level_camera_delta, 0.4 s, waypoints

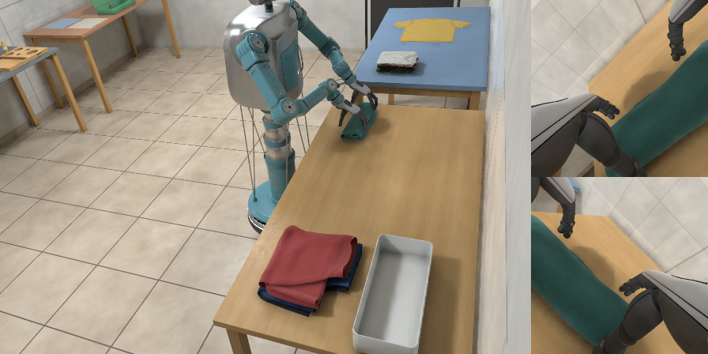R 262 1121 1894, 1 100 0, 92 -1 -38, 96, tips 15 -11 123, 21 104 125, 4 105 125. L 339 1123 2064, 1 100 0, -92 1 38, 96, tips 15 11 123, 21 -105 125, 4 -105 126. Base. Camera 1971, -8 58 81, 99 13 0

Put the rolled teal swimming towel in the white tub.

R500533501500500499500t500500500i500500500m500500500 L499532500500500500500t500500500i500500500m500500500 B500500500
